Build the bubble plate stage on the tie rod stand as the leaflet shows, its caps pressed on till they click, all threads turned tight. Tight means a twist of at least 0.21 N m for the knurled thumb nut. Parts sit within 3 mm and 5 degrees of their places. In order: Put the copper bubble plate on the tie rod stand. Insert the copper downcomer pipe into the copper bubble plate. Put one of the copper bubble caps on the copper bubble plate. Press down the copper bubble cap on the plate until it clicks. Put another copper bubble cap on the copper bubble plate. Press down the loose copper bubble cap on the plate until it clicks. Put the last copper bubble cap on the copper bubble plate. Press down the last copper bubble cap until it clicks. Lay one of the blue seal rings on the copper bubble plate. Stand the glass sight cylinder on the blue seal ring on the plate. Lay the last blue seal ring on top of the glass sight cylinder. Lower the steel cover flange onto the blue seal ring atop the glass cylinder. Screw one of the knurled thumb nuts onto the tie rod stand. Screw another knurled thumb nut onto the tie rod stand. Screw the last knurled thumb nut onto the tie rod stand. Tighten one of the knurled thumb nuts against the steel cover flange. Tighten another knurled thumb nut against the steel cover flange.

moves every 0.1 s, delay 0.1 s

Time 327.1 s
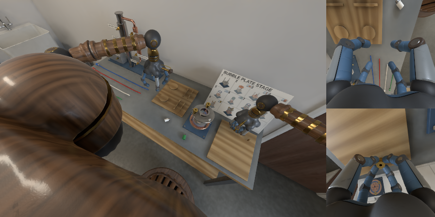C555 R629687335501600500519500598022t500480679i520500679m500522680r479501679e660589239 L491642397500600500521500402084t500552679i552500679m500448679r448500679e392577363

hold
Rm499483491r514499493
hold
hold
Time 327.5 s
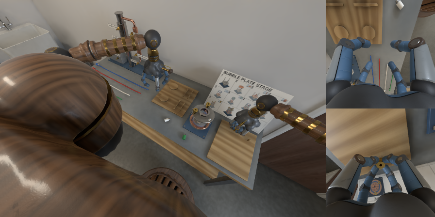C555 R629687335501600500519500598022t500480679i520500679m500521679r479500679e660589239 L491642397500600500521500402084t500552679i552500679m500448679r448500679e392577363

R500492499500498500500
R500484499500494500500
R500479498500484501500
R499478498500475501500e502484503
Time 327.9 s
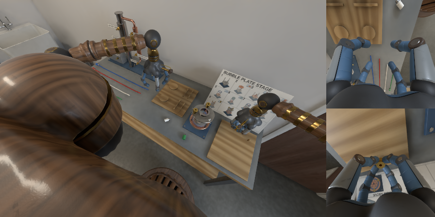C555 R629682335500600500507500600022t500480679i520500679m500521679r479500679e661586239 L491642397500600500521500402084t500552679i552500679m500448679r448500679e392577363

R496478499500470500500e502482503
R492479499500469500500e500486506
R487482499500469500500e499488507
R484484499500469500500e498488509
